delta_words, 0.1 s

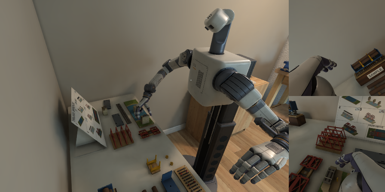R 7 710 909, 25 83 -51, -91 1 -42, 89, tips 15 -5 124, 24 98 126, 6 99 126, -10 41 66, -21 39 59. L 313 450 290, -52 82 -24, 74 58 34, 96, tips 15 12 123, 21 -106 124, 4 -106 125, -13 -107 122, -28 -104 102. Base. Camera 778, 0 51 86, 100 -1 0

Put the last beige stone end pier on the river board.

R left 9 up 24 away 9 tipaway 1 cw 2 open 1t500500500i500500500m500500500r500499500l501500501 B500500500
